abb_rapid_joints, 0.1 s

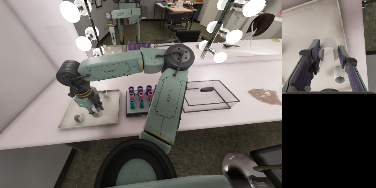R joints 34 110 -79 129 -68 85 22, 520 201 94, 0 0 -100, -96 28 0, 36. Torso joints 567. Base. Head -6 49. Camera 234 -8 534, 66 -7 -75, -10 -100 0
MoveAbsJ [34.3,109.9,-79.2,129.1,-68.1,85.4,22.0], vmax, fine, tool0;
g_MoveTo 35.6;
Set_torso [567.2];
Set_base [0.0,0.0,0.0];
Set_head [-5.7,48.8];

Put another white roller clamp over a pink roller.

MoveAbsJ [38.0,108.7,-71.3,127.3,-64.1,92.5,7.1], vmax, fine, tool0;
g_MoveTo 31.7;
Set_torso [568.7];
Set_base [-0.2,0.0,0.0];
